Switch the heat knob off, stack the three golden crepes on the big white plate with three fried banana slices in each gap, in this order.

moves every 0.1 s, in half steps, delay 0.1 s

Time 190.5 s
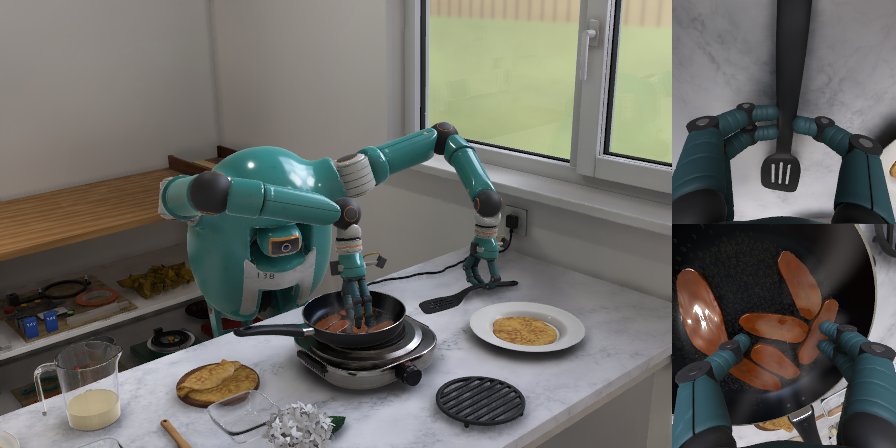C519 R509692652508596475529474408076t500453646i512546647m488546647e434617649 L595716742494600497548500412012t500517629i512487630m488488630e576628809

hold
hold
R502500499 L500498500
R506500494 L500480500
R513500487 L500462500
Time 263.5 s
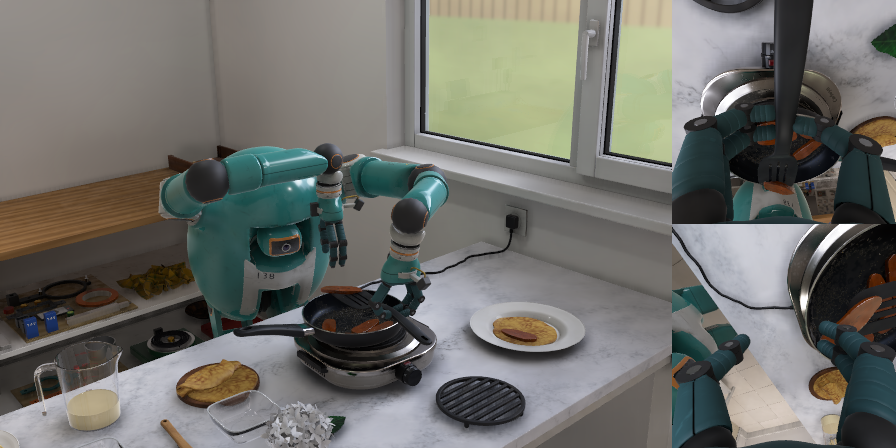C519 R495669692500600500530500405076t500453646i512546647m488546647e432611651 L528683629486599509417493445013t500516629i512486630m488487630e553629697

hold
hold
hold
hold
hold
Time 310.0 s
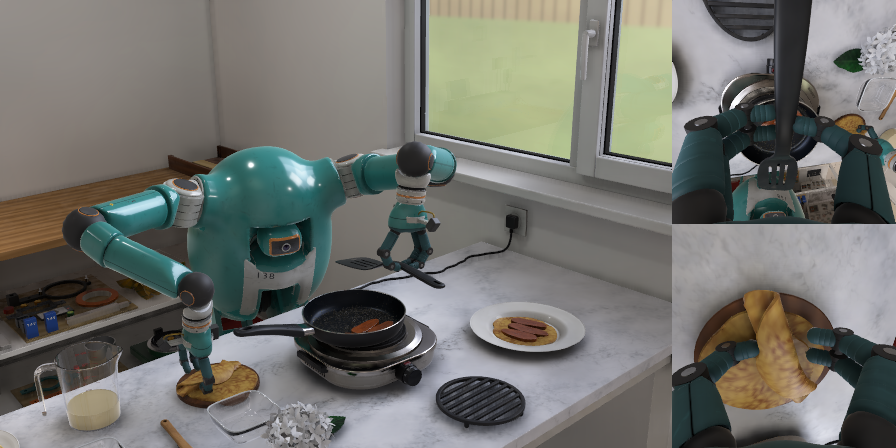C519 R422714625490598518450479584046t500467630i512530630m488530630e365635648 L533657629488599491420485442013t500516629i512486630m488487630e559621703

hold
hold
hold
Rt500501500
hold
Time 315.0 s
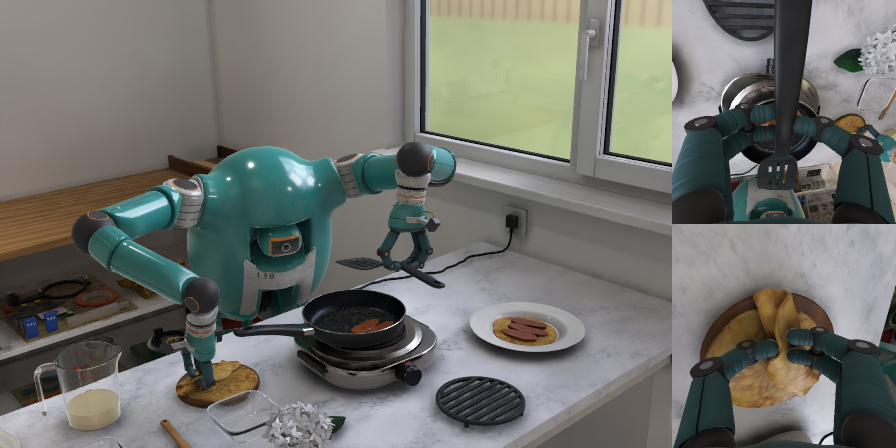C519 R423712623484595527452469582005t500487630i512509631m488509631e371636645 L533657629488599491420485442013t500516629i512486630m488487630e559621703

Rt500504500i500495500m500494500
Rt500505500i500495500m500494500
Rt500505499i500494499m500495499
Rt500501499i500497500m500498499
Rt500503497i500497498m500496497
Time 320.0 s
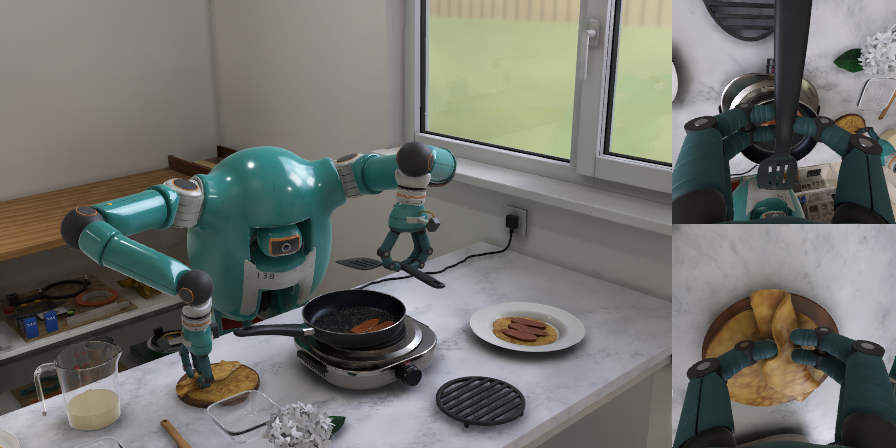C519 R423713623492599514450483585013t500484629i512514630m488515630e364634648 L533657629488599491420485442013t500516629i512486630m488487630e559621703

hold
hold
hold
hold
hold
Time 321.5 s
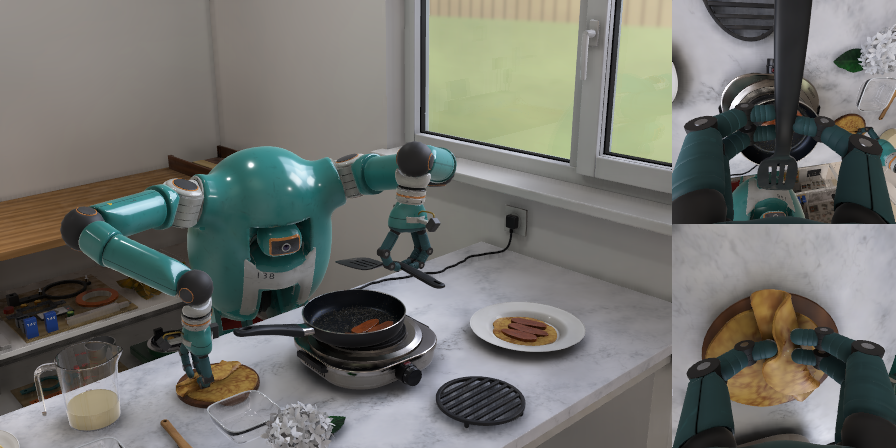C519 R423713623491599515450483585013t500484629i512514630m488515630e364634648 L533657629488599491420485442013t500516629i512486630m488487630e559621703

hold
hold
hold
hold
hold
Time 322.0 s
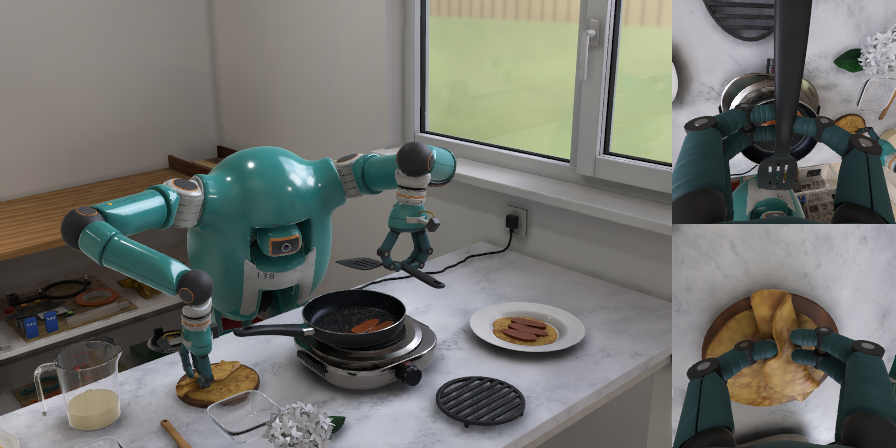C519 R423713623491599515450483585013t500484629i512514630m488515630e364634648 L533657629488599491420485442013t500516629i512486630m488487630e559621703

hold
hold
hold
Lt500485489m500511495
hold
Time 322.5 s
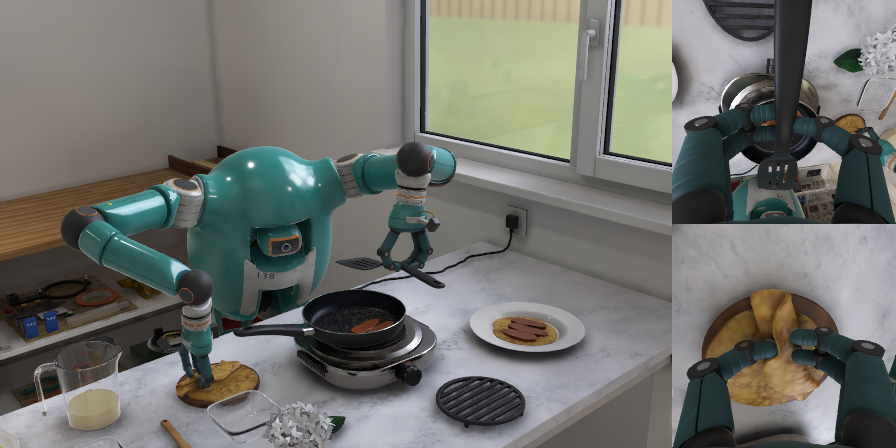C519 R423713623491599515450483585013t500484629i512514630m488515630e364634648 L533657629488599491420485442013t500516629i512486630m488487630e559621703

hold
hold
hold
hold
hold
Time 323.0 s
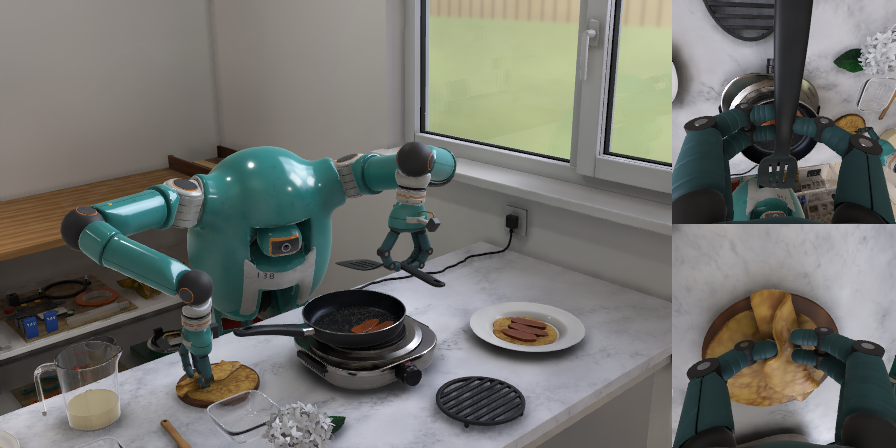C519 R423713623491599515450483585013t500484629i512514630m488515630e364634648 L533657629488599491420485442013t500516628i512486630m488487630e559621703

hold
R501502502492500496500
R501502502487500492500
hold
Rt500505500i500496500m500496500
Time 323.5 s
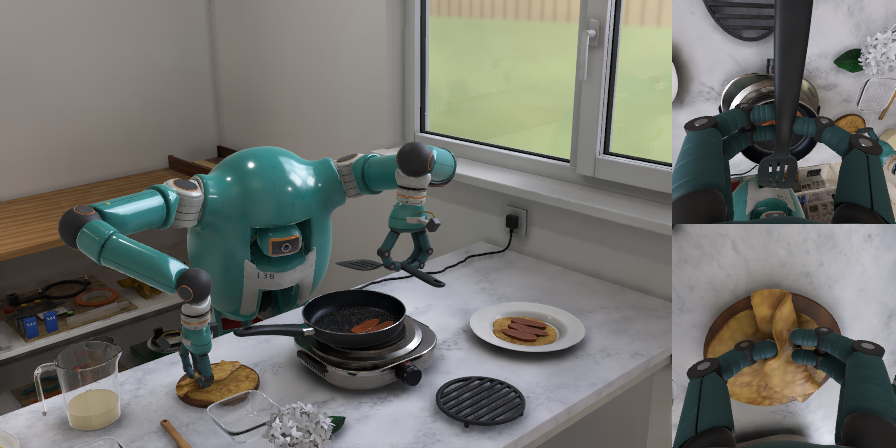C519 R423713624494599510450489586013t500484629i512514630m488515630e362634649 L533657629488599491420485442013t500516628i512486630m488487630e559621703

Ri500495500m500495500
R499502498t500505500
R499502498503500501500t500504500i500495500m500495500
R502500499503500503500t500503500i500495500m500495500
R502498499505500503500t500503500i500495500m500495500
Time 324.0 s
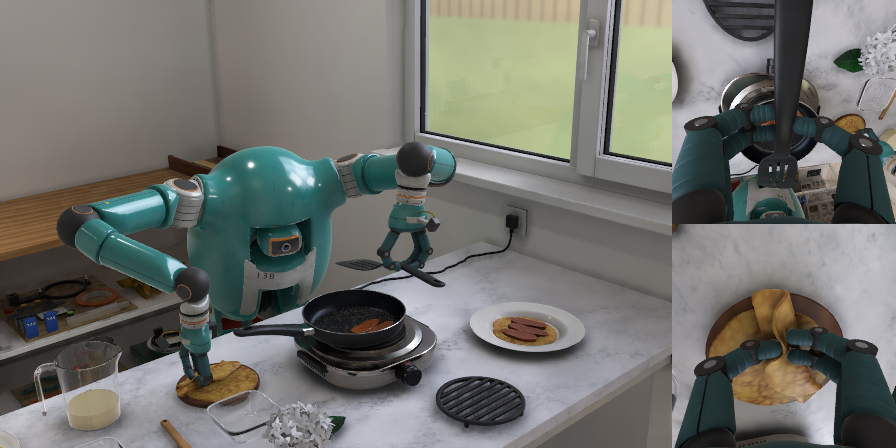C519 R423713623495599509450489586002t500490629i512509630m488510630e362634650 L533657629488599491420485442013t500516628i512486630m488487630e559621703

R501498497505500503500t500504500i500495500m500495500
R499498498503500503500t500504500i500495500m500495500
R500500500t500505500i500494500m500494500
Rt500501499i500498499m500498499
Rt500504497i500496497m500496497
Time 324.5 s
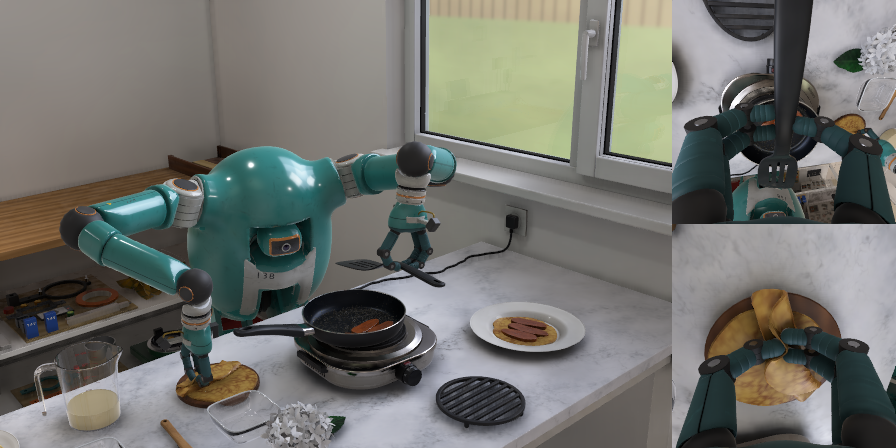C519 R423713623492599513450485585000t500492632i512505633m488505633e364634648 L533657629488599491420485442013t500516628i512486630m488487630e559621703

Rt500507495i500494496m500494496
Rt500508495i500493496
hold
hold
hold
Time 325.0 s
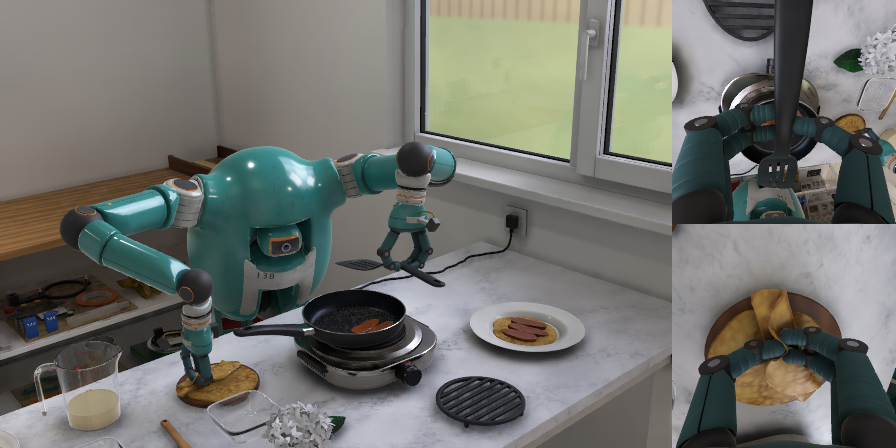C519 R423713623492599512450485585000t500493630i512505632m488505631e364634648 L533657629488599491420485442013t500516628i512486630m488487630e559621703

hold
hold
hold
hold
hold
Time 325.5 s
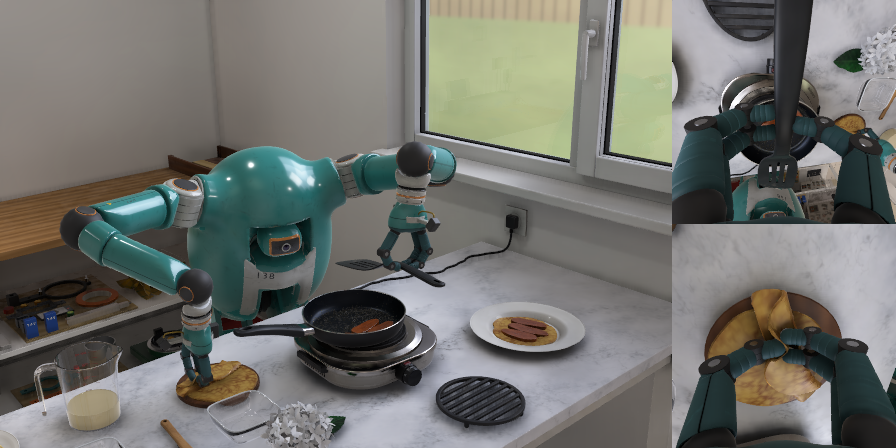C519 R423713623492599512450485585000t500493630i512505632m488505631e364634648 L533657629488599491420485442013t500516628i512486630m488487630e559621703

hold
Lt500485491m500512494
hold
hold
hold
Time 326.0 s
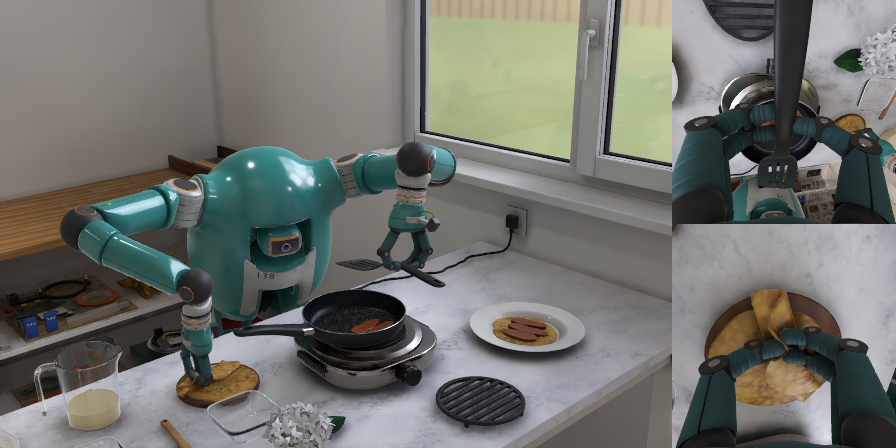C519 R423713623492599512450485585000t500493630i512505632m488505631e364634648 L533657629488599491420485442013t500516629i512486630m488487630e559621703

hold
hold
hold
hold
hold
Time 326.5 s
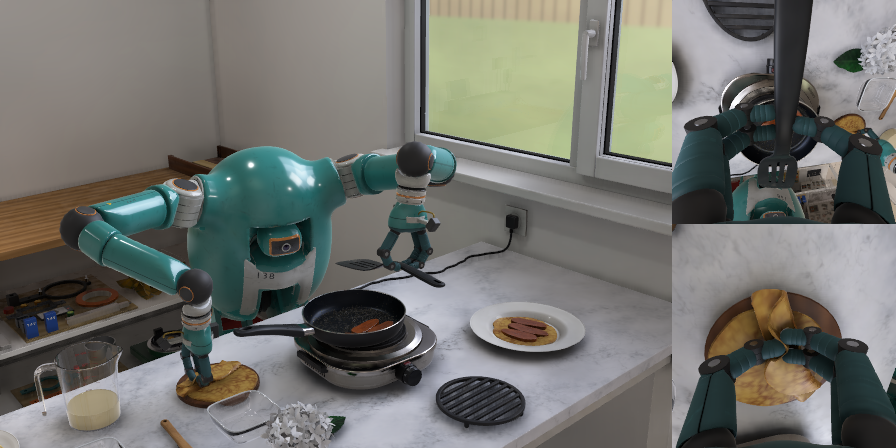C519 R423713623492599512450485585000t500493630i512505632m488505631e364634648 L533657629488599491420485442013t500516629i512486630m488487630e559621703

hold
hold
hold
hold
hold
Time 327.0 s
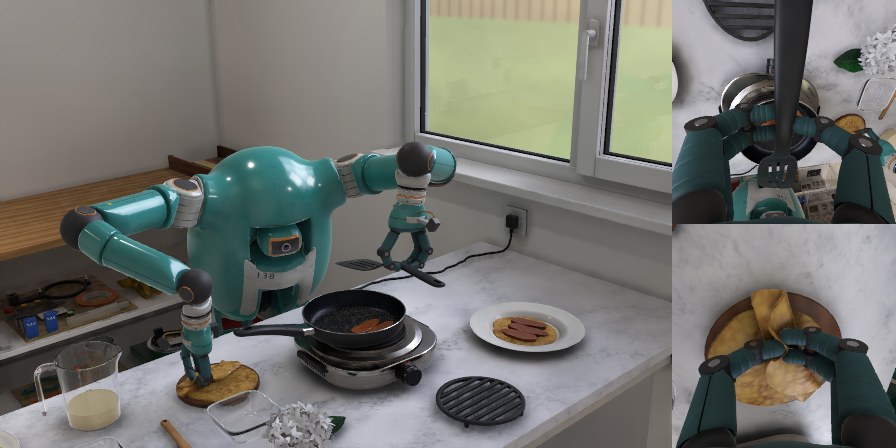C519 R423713623492599512450485585000t500493630i512505632m488505631e364634648 L533657629488599491420485442013t500516629i512486630m488487630e559621703

hold
hold
hold
hold
hold
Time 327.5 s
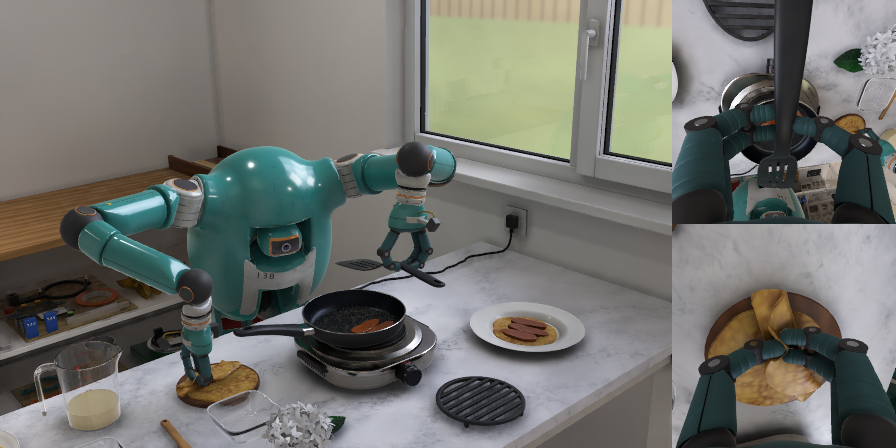C519 R423713623492599512450485585000t500493630i512505632m488505631e364634648 L533657629488599491420485442013t500516629i512486630m488487630e559621703

hold
hold
hold
hold
R500488500e504488499
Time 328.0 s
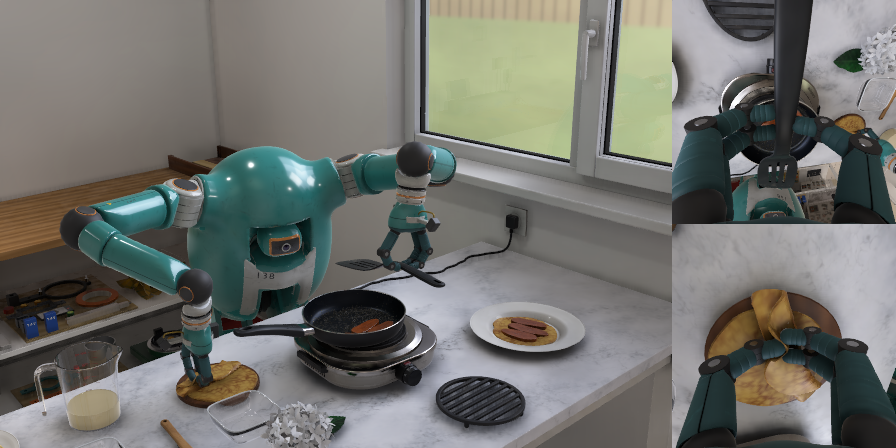C519 R423713623492599512450485585000t500493630i512505632m488505631e364634648 L533657629488599491420485442013t500516629i512486630m488487630e559621703

R501476497
R501470497
R501468497499500498500
R500468500497500497500
R500464500494500496500
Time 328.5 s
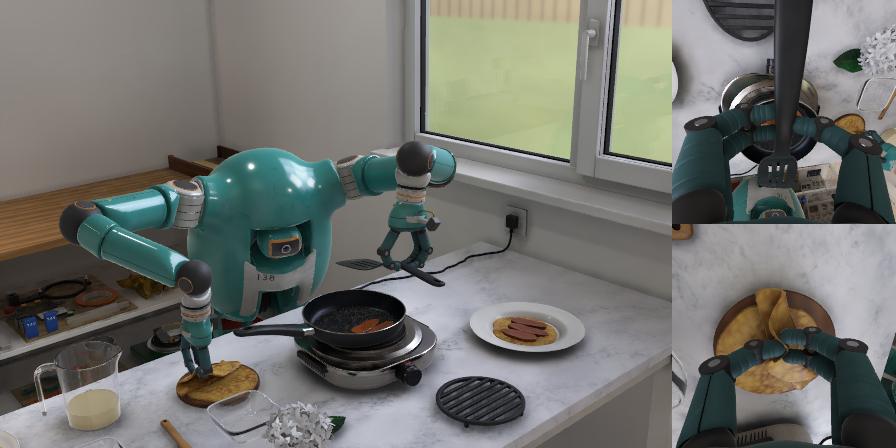C519 R423707623493599512450486585000t500493630i512505632m488505631e363631649 L533656629488599491420485442013t500516629i512486630m488487630e559622703

R501458502490500495500
R499452503485500492500
R497448505482500489500
R497446505481500487500
R496442508479500486500
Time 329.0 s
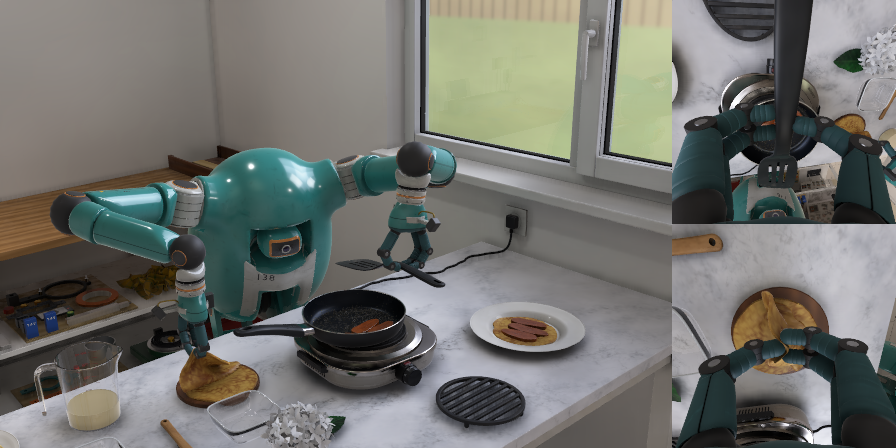C519 R423696623499600501449499586000t500493630i512505632m488505631e357627654 L533657629488599491420485442013t500516629i512486630m488487630e559622703

R495436510474500485500
R494432513474500483500e453472551
R492432513474500485500
R494430513474500485500 Lm500512493
R494432513474500483500
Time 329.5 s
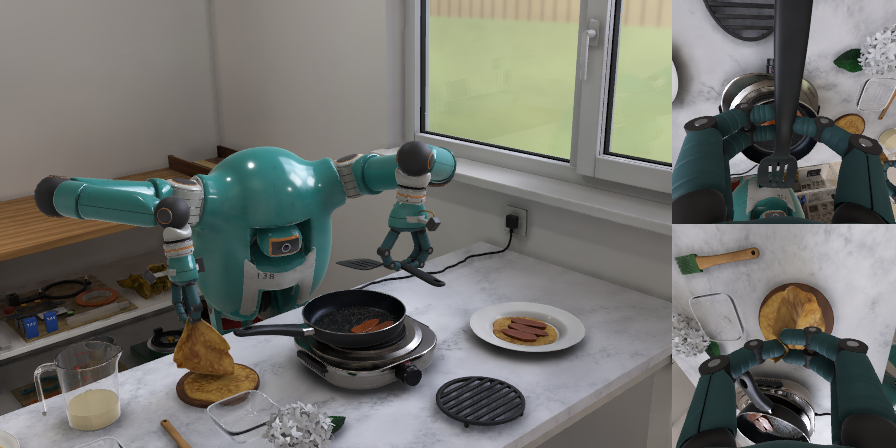C519 R422676626514596475451529583000t500493630i512505632m488505631e343620669 L533656629488599491420485442013t500516629i512486630m488487630e559621703

R493436511476500485500
R495448510482500489500
R497470505489500493500
R498490501
hold
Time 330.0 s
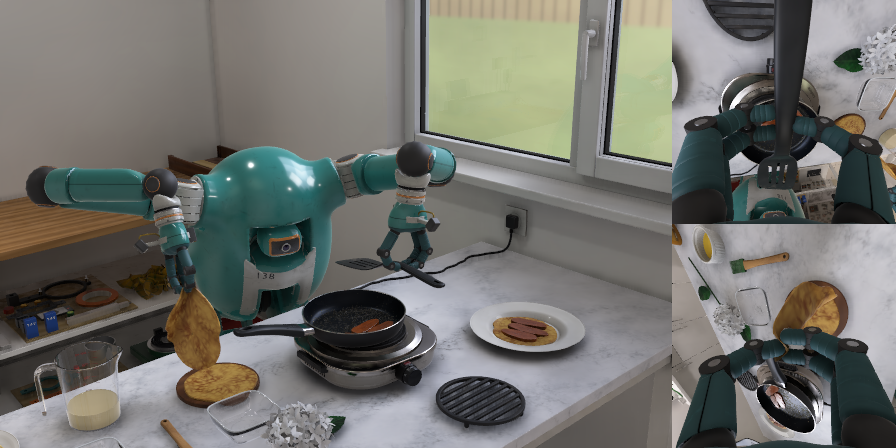C519 R421663628524588459456547576000t500493630i512505632m488505631e337619678 L533657629488599491420485442013t500516629i512486630m488487630e559621703

hold
R500500500
hold
hold
hold
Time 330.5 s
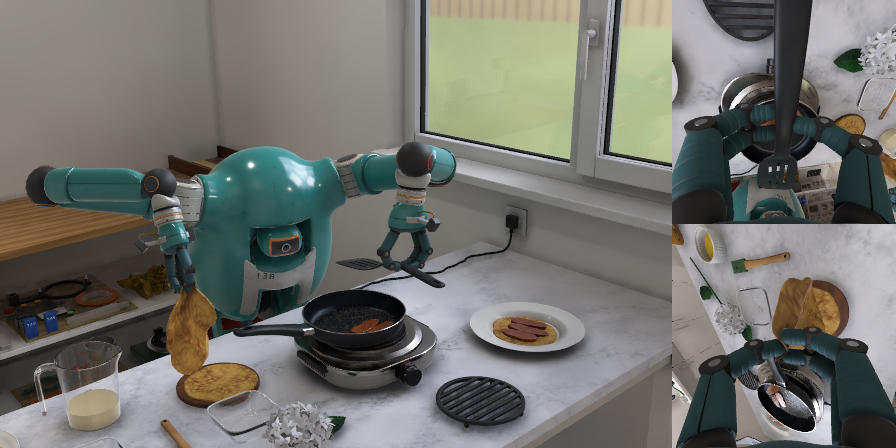C519 R421663627524588460455547576000t500493630i512505632m488505631e337619678 L533657629488599491420485442013t500516629i512486630m488487630e559621703

hold
hold
hold
hold
hold
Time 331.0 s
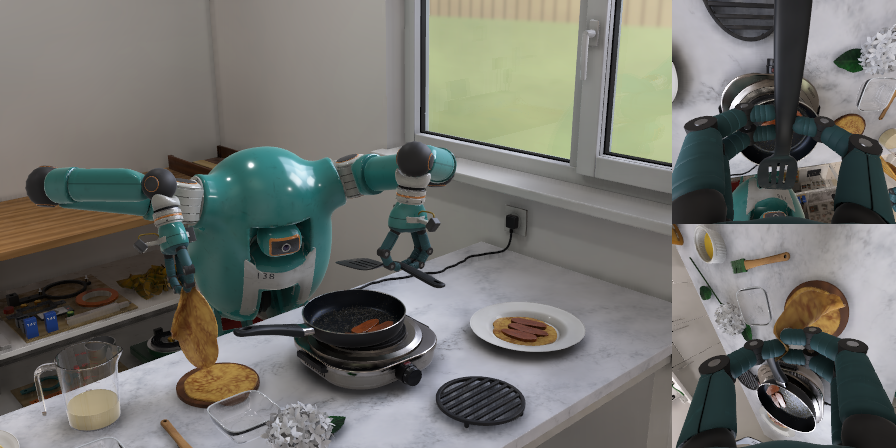C519 R421663627524588460455547576000t500493630i512505632m488505631e337619678 L533657629488599491420485442013t500516629i512486630m488487630e559621703

hold
hold
hold
hold
hold
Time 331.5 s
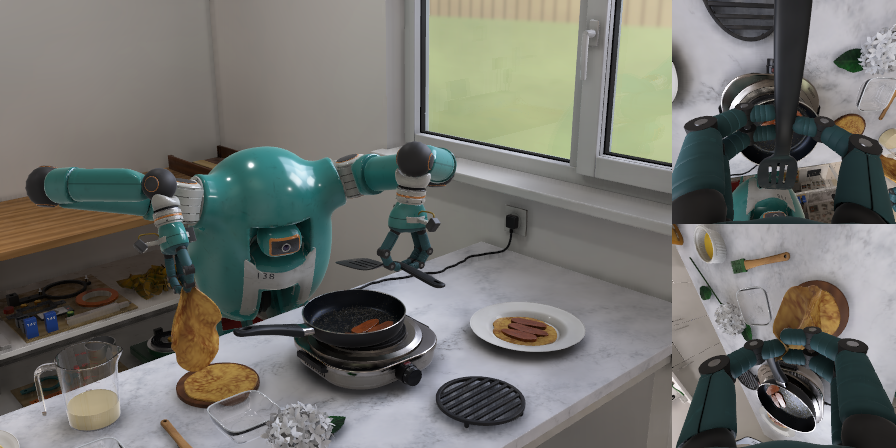C519 R421663627524588460455547576000t500493630i512505632m488505631e337619678 L533657629488599491420485442013t500516629i512486630m488487630e559621703

hold
hold
hold
hold
hold
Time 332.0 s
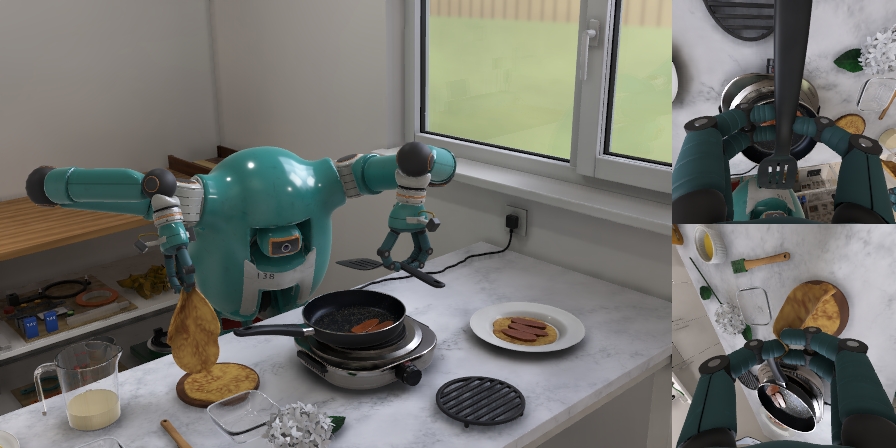C519 R421663627524588460455547576000t500493630i512505632m488505631e337619678 L533657629488599491420485442013t500516629i512486630m488487630e559621703

hold
hold
hold
hold
hold
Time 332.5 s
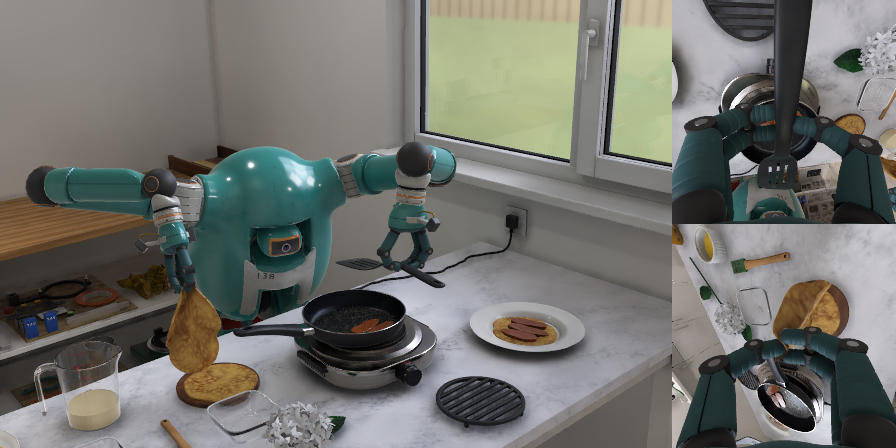C519 R421663627524588460455547576000t500493630i512505632m488505631e337619678 L533657629488599491420485442013t500516629i512486630m488487630e559621703

hold
hold
hold
hold
hold
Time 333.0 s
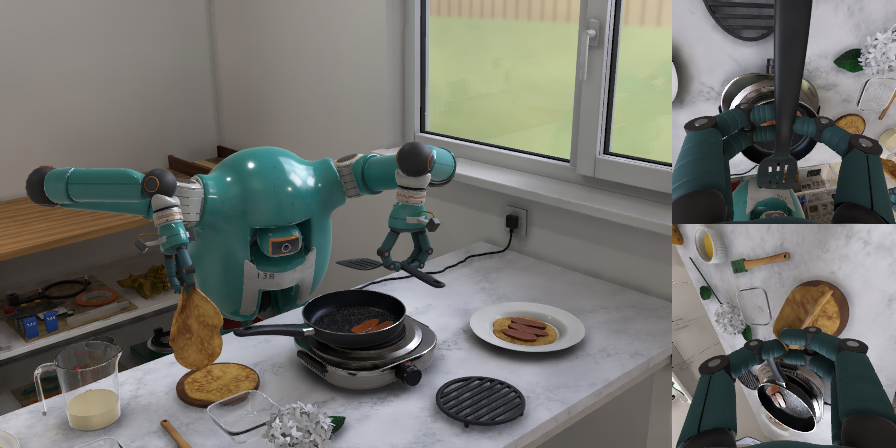C519 R421663627524588460455547576000t500493630i512505632m488505631e337619678 L533657629488599491420485442013t500516629i512486630m488487630e559621703

hold
hold
hold
hold
hold
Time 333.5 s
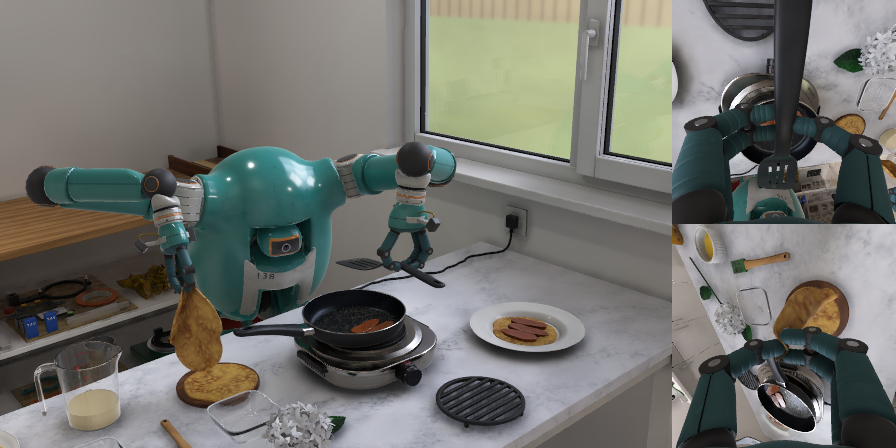C519 R421663627524588460455547576000t500493630i512505632m488505631e337619678 L533657629488599491420485442013t500516629i512486630m488487630e559621703

hold
hold
hold
hold
hold
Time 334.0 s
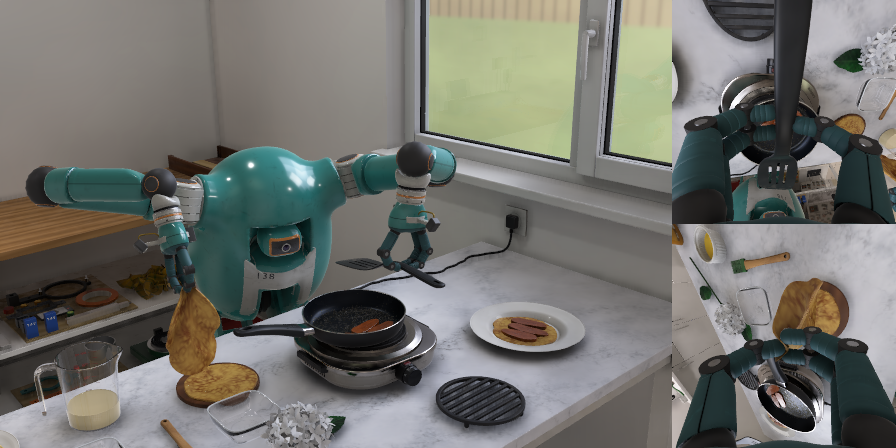C519 R421663627524588460455547576000t500493630i512505632m488505631e337619678 L533657629488599491420485442013t500516629i512486630m488487630e559621703

hold
hold
hold
hold
hold
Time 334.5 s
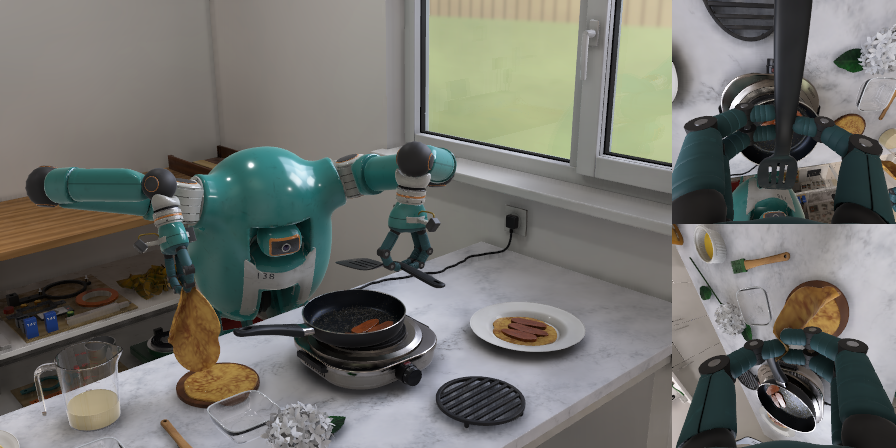C519 R421663627524588460455547576000t500493630i512505632m488505631e337619678 L533657629488599491420485442013t500516629i512486630m488487630e559621703

hold
hold
hold
hold
hold
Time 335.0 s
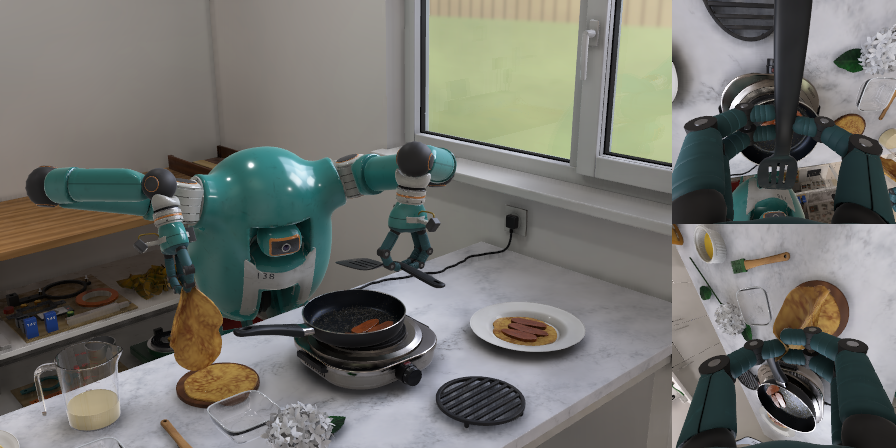C519 R421663627524588460455547576000t500493630i512505632m488505631e337619678 L533657629488599491420485442013t500516629i512486630m488487630e559621703

hold
hold
hold
hold
hold
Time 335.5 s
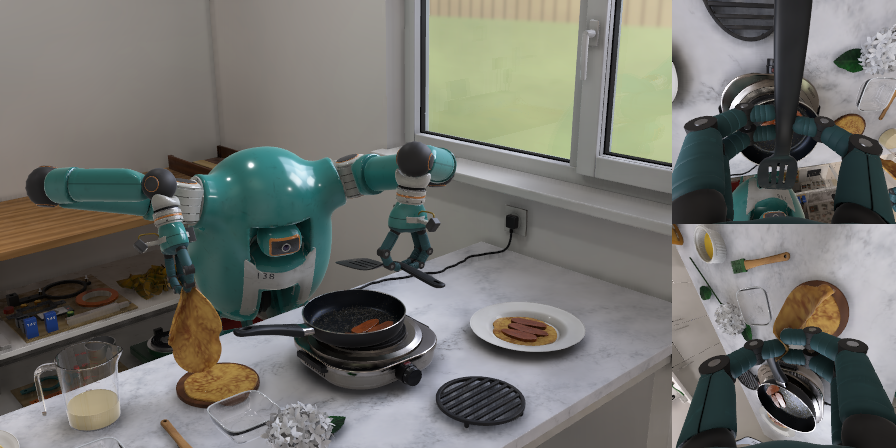C519 R421663627524588460455547576000t500493630i512505632m488505631e337619678 L533657629488599491420485442013t500516629i512486630m488487630e559621703

hold
hold
hold
hold
hold
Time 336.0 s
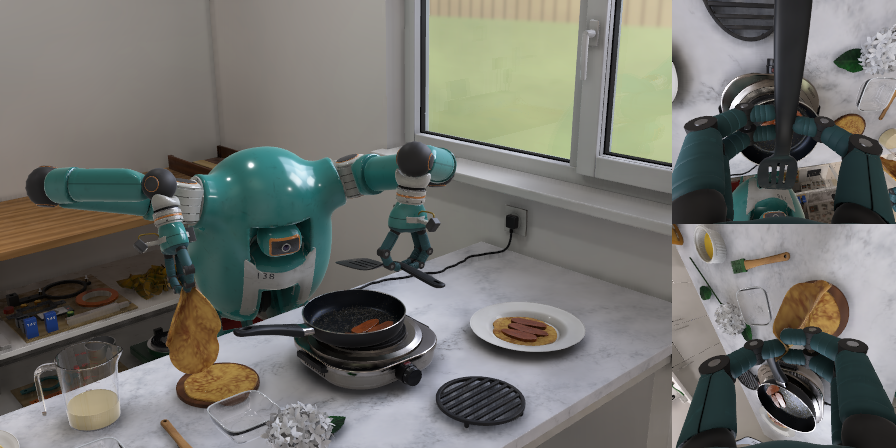C519 R421663627524588460455547576000t500493630i512505632m488505631e337619678 L533657629488599491420485442013t500516629i512486630m488487630e559621703

hold
hold
hold
hold
hold
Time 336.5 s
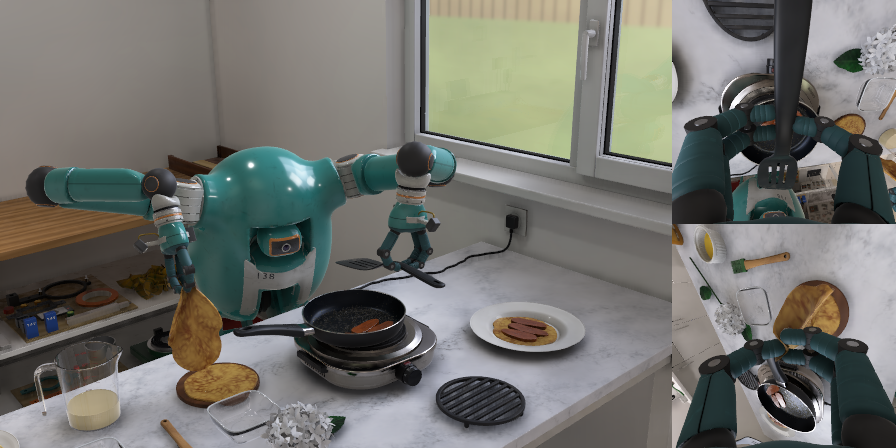C519 R421663627524588460455547576000t500493630i512505632m488505631e337619678 L533657629488599491420485442013t500516629i512486630m488487630e559621703

hold
R501470497503500501500
R502440493505500503500
R507422489506500504500
R512416486504500505500
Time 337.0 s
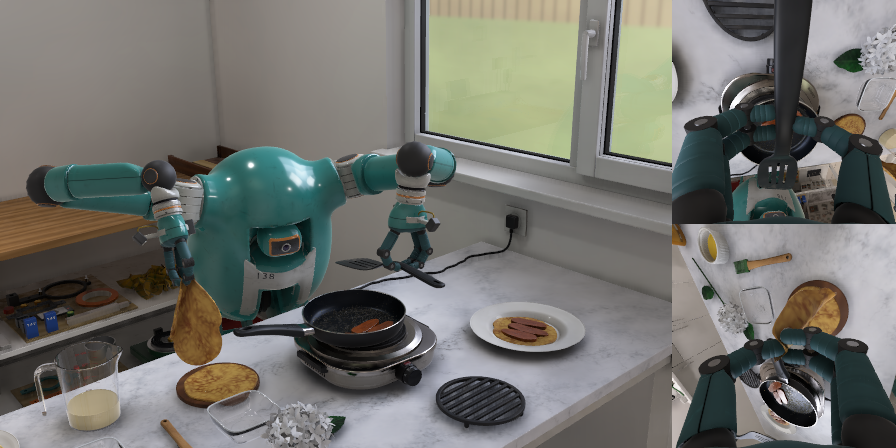C519 R421655627523590462455544577000t500493630i512505632m488505631e340617674 L533657629488599491420485442013t500516629i512486630m488487630e559621703

R529414478501500502500
R541416472497500499500e550476454
R547430470495500497500
R543448476492500496500
R525474486
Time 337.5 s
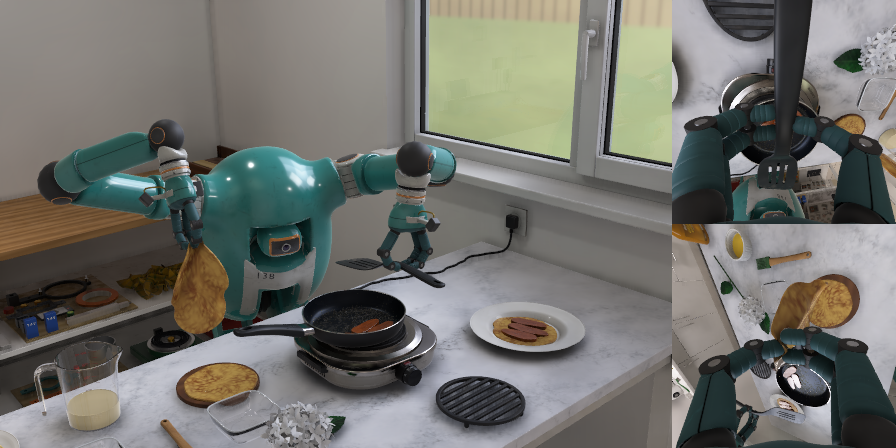C519 R430634620523589461455545577000t500493630i512505632m488505631e352612663 L533657629488599491420485442013t500516629i512486630m488487630e559621703

R507490496
hold
hold
hold
hold
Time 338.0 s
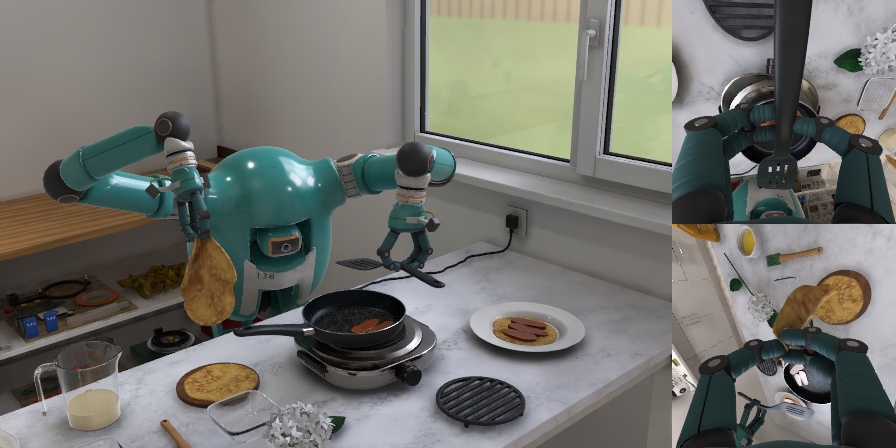C519 R432632619524588460455547576000t500493630i512505632m488505631e353612662 L533657629488599491420485442013t500516629i512486630m488487630e559621703

B500501505
B501502514
B501504526
B501506537
B501507547
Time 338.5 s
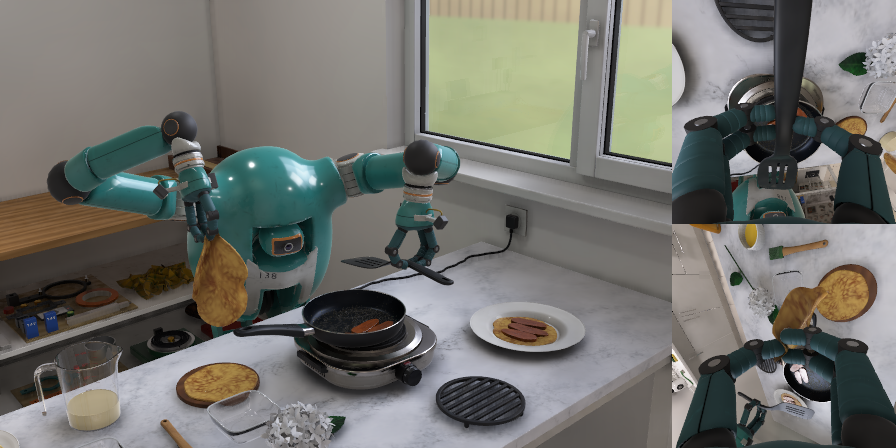C519 R438632619525588461452547574000t500493630i512505632m488505631e358612659 L539657632488599491422485439013t500516629i512486630m488487630e562621707

B502508556
B502509563
B502511569
B502511575
B503512578
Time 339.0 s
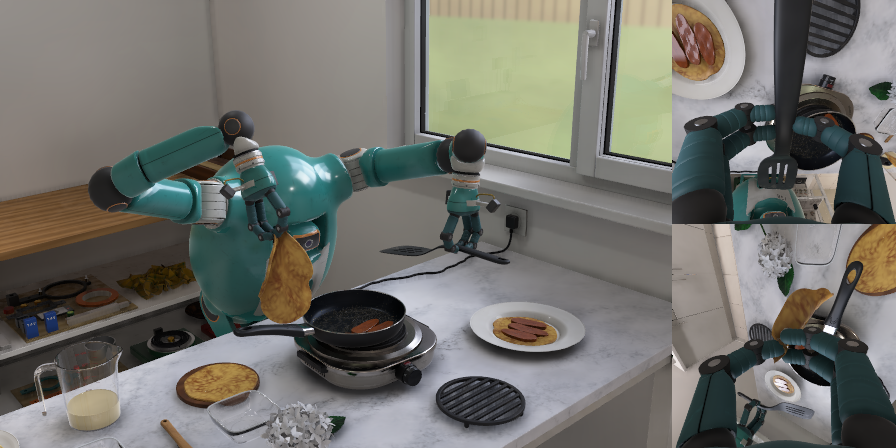C519 R479632622534588468436547561000t500493630i512505632m488505631e395612640 L573657660491599488440485422013t500516629i512486630m488487630e578621742

B503512579
B502512578
B502511577
B502511574
B502510569
